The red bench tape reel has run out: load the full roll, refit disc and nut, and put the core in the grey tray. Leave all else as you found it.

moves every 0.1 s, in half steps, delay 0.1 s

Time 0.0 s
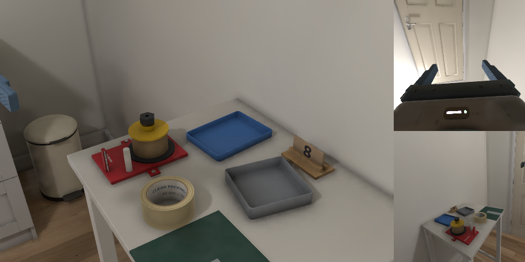C531 R440549341564508424576505565110e329501360

hold
B505500497
B517500490
B533499479
R505502503 B546499470
B553498467
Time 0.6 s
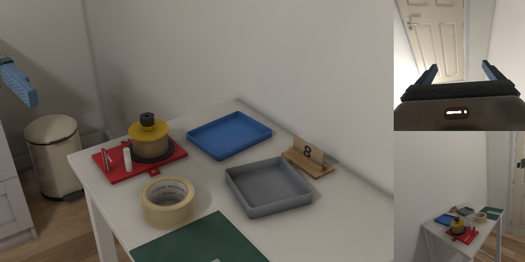C531 R448549344560508421579505561110e339502369

B553498469
B545499473
B532499483
B516500491
hold
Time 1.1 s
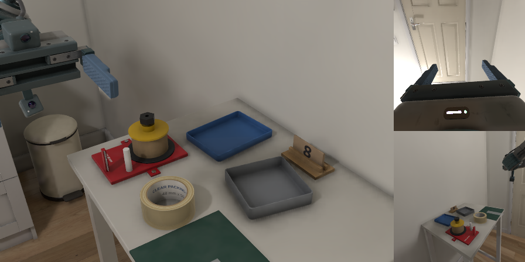C531 R464549348553508416584506553110e357501383

R496498499
hold
hold
hold
hold
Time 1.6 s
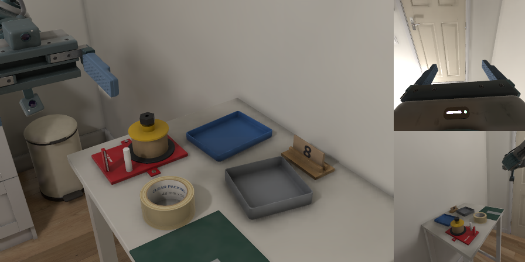C531 R463549348553508416584505554110e356502382

R502508513510504492460
R504516529524508482460
R509524545536512473463
R509530555544518466500
R512534562548520463500
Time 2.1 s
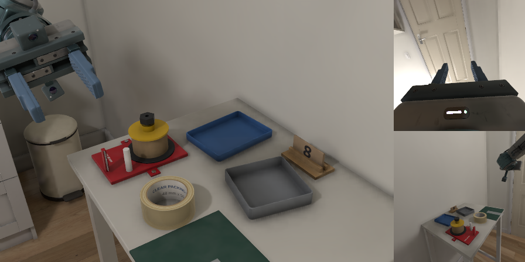C531 R465554357548519414587477543056e364500382

R514534564550518463500
R512534564550520463500
R510534563550522463500
R511536566548524463500
R509534567546526462500
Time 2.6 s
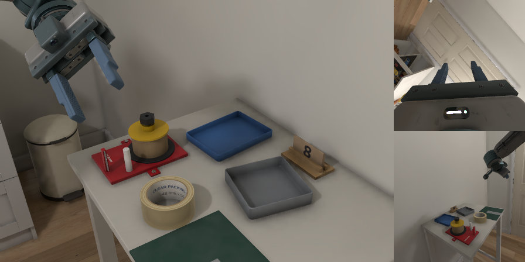C531 R468563375542542420576435505056e375499383

R509534569546528464500
R509534569546532464500
R506534571545534466500
R504534570545536468500
R504532570545538470500
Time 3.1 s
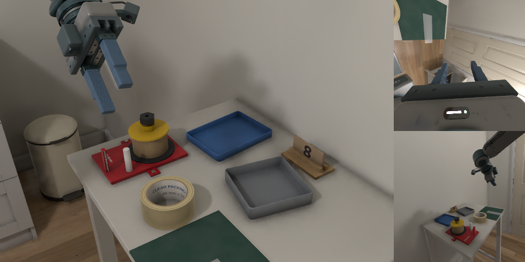C531 R470573396535564431541424450056e386499385

R504532570542540472500
R502534572542544474500
R500534573542546476500
R498532573539546477500
R498532573539548479500
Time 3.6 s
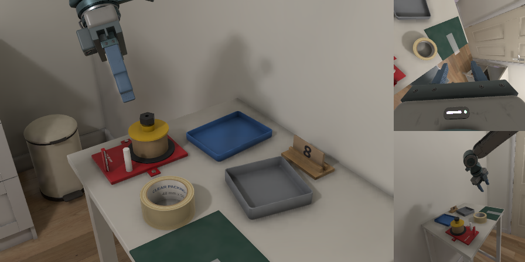C531 R470581414527579444500442418056e398502388

R497532575536552481500
R495532575534554482500
R493532574534554484500
R491530574533556486500e536514513
R491530574531556488500
